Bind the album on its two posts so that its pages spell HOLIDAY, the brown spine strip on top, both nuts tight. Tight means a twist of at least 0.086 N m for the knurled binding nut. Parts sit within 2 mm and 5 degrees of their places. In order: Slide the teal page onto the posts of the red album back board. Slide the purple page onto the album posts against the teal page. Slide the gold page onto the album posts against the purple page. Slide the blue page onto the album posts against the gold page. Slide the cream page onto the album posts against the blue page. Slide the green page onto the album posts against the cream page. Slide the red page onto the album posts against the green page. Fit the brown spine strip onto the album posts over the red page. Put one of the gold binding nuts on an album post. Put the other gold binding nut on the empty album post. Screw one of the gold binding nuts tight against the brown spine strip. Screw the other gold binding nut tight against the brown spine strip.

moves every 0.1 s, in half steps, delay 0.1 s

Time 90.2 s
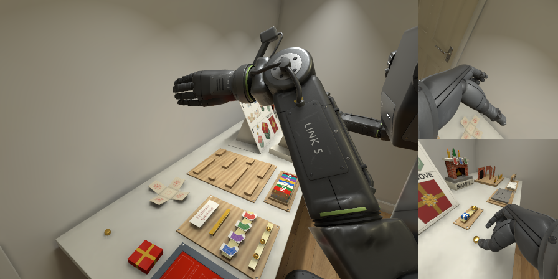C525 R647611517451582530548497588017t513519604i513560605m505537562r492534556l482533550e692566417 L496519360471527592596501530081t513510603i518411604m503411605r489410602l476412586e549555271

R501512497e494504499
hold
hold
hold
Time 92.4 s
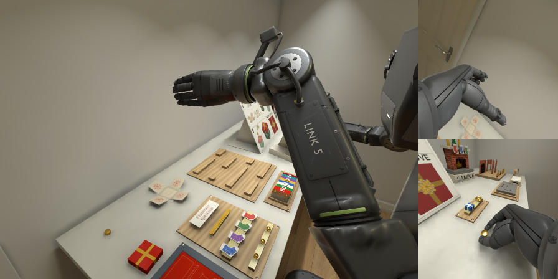C525 R643621520452582531550497587007t514525605i513552606m505537562r492534556l482533550e683571419 L496519360471527592596501530081t513510603i518411604m503411605r489410602l476412586e549555271

Rt500506498i501495498m500500499r500500498l501500499
R502496499i501494498m500500497l501500498
R502472499t499508498i501493498r500500497
R501442497500496500500t500506499i501495499m500500497l500500498
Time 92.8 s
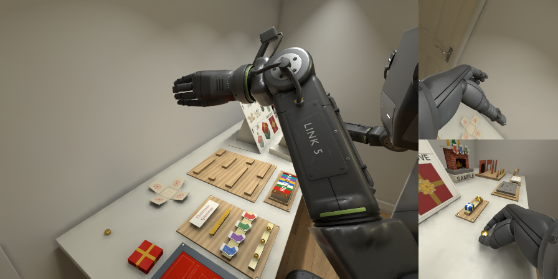C525 R643621520452582531550497587005t514526604i513550605m505537561r492534554l482533549e683571419 L496519360471527592596501530081t513510603i518411604m503411605r489410602l476412586e549555271

R497416492500484500500m500500497r500500498l500500498e558460512
R492402484500472500500i501494498r500501498e579438522
R488396479500462500500l500501499e588420528
R486392476501458502500e586408532
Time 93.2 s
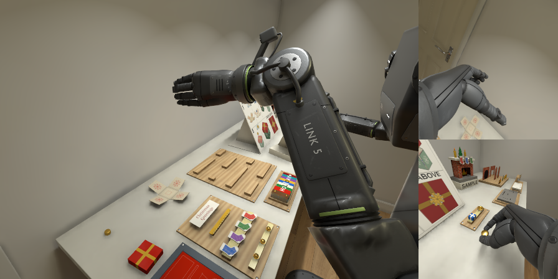C525 R642608519450582527543497590005t513526605i514550606m505537558r492534552l482533547e692565421 L496519360471527592596501530081t513510603i518411604m503411605r489410602l476412586e549555271

R482394473501456502500
R480398470500456500500l500500499
R471412459498454501500t501507498r500500499
R464428445498454501500i501493498m500500499e536442507
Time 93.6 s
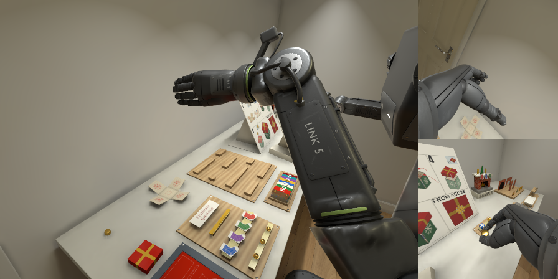C525 R639589514445582514518496598005t513526605i514550605m505537557r492535551l482534546e706549426 L496519360471527592596501530081t513510603i518411604m503411605r489410602l476412586e550555271

R452452426498456501500t502507498r500500499e515490483
R445472409501458502500e499524465
R437488400501458502500e498522468
R435494394501458502500e502510477
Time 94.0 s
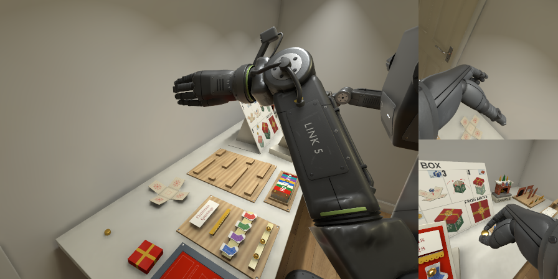C525 R631580501443582498491497600005t514526604i514550605m505537556r492535550l482534546e710544425 L496519360471527592596501530081t513510603i518411604m503411605r489410602l476412586e549555271

R435498394498458501500e497516481
R435500394498458501500e496514486
R434500395498458501500
R432500394498458501500
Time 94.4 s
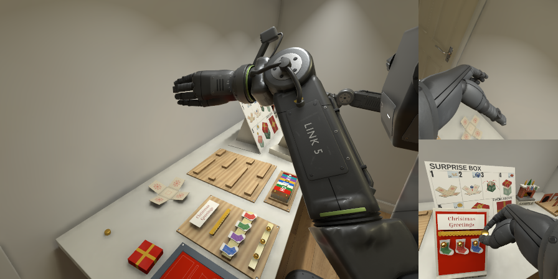C525 R619579482446582484466497594005t514526604i514550605m505537556r492535550l482534546e710547420 L496519360471527592596501530081t513510603i518411604m503411605r489410602l476412586e549555271

R432500394498460501500
R432498394498460501500
R432498394498460501500
R434498395500458500500
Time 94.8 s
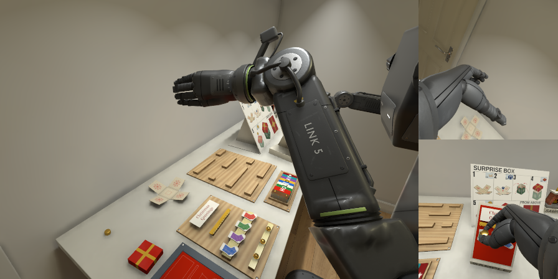C525 R607579462452582470444497583005t514526604i514550605m505537556r492535550l482534546e709548423 L496519360471527592596501530081t513510603i518411604m503411605r489410602l476412586e549555271

R434500395500458500500
R434500395499458503500
R432498394499460503500
R432498394498460501500
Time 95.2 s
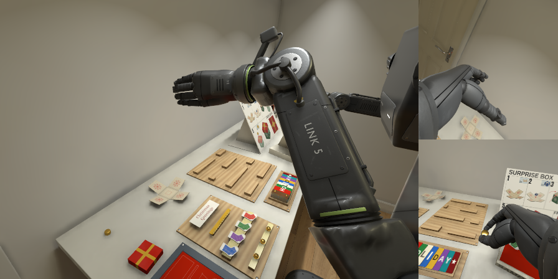C525 R595579443461582459425497566005t514526604i514550605m505537556r492535550l482534546e703550430 L496519360471527592596501530081t513510603i518411604m503411605r489410602l476412586e549555271

R432498394500460500500
R432498394500458500500
R431498395498458501500
R431500395498460501500
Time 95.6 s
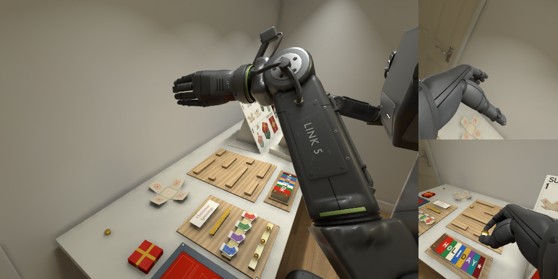C525 R583579423472583451411497545005t514526604i514550605m505537556r492535550l482534546e690558437 L496519360471527592595501530081t513510603i518411604m503411605r489410602l476412586e549555271

R432506394498460501500
R436520399500462500500
R449550419501470502500
R464584442499482503500
